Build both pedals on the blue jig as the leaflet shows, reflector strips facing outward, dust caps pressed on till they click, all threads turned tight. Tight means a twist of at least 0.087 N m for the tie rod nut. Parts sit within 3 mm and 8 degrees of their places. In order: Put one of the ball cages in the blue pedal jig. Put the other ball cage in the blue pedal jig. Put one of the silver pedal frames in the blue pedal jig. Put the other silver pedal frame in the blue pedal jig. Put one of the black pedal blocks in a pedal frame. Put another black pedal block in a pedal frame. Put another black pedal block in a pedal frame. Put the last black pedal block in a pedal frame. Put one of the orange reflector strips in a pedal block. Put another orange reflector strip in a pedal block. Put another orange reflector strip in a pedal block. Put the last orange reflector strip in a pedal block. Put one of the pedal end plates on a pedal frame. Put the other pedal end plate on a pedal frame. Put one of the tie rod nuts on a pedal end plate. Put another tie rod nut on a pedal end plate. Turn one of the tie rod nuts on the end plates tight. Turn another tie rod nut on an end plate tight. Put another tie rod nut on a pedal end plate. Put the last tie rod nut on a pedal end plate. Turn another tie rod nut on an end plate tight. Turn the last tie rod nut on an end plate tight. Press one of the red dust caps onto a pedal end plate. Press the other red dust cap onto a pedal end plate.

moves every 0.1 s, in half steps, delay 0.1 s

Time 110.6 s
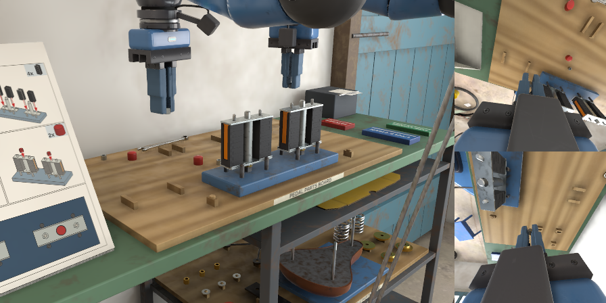C517 R535538499500600500409500542010e598490451 L475538440499600500556500583009e525491378

R498484427500402500500 L596486509499440498500
R498492420498400501500 L595502507500442500500
R496498421498400501500 L574514507502464499500
R497500426500402500500 L547518505501486497500
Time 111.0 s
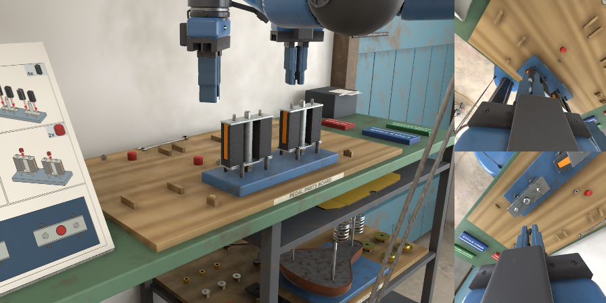C517 R535535483500600500405500470010e602492444 L495536442499600500519501598009e532493374

R496504436499406498500 L521514503
R494508444497416499500 L506506501500500500500
R496514453498448501500
R500518460500482500500
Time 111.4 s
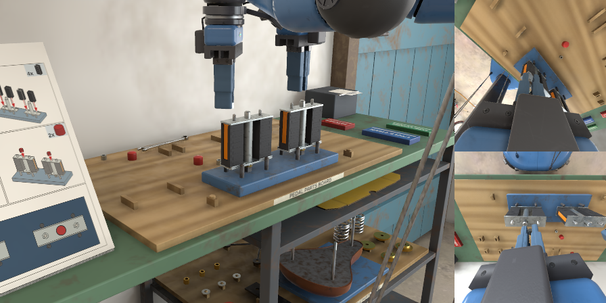C517 R534537468500600500445500416010e607493438 L499538442500600500516500599009e534493372

R501512476
R499502491
hold
hold
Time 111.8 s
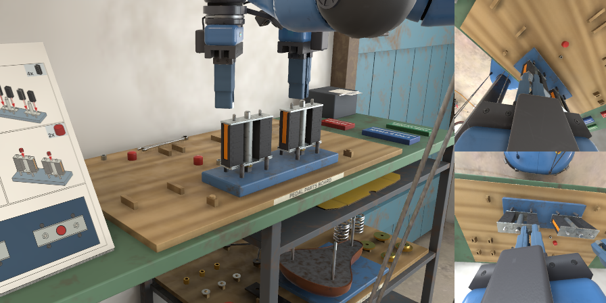C517 R534538465500600500446500416009e607493438 L499538442500600500516500599009e534493372

hold
hold
hold
R492504505 L508502497
R483508514 L512506497500498500500
